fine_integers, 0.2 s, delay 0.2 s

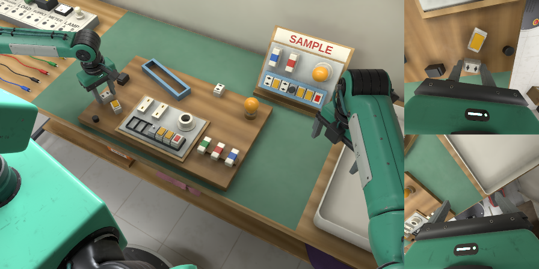R 604 -360 219, 0 0 -100, -28 -96 0, 110. L 464 344 51, 1 0 -100, -99 14 -1, 44. Camera 68 -448 942, 43 40 -81, 64 -77 -4
60356,-35991,21900,-31059,4402,24,11000,46427,34438,5063,-20526,23732,-107,4357

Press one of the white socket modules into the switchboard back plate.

60365,-35990,21895,-31047,4403,26,11000,46402,34407,5858,-20532,23737,-96,2934
